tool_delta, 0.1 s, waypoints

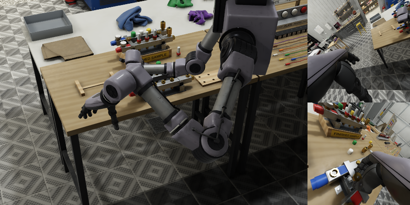R -64 1242 1806, -1 100 0, 56 0 83, 26, tips 15 26 124, 22 68 125, 5 67 126, -12 42 56, -28 40 51. L -173 877 1040, 0 100 0, 76 0 -65, 96, tips 15 12 123, 26 -105 124, 5 -106 125, -16 -106 122, -40 -102 103. Base. Camera 1335, 0 61 79, 100 1 0

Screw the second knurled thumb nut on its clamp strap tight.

R499500501500499471499t500501500i500500500m500499499r500500500l500499501 L500501500t500500500
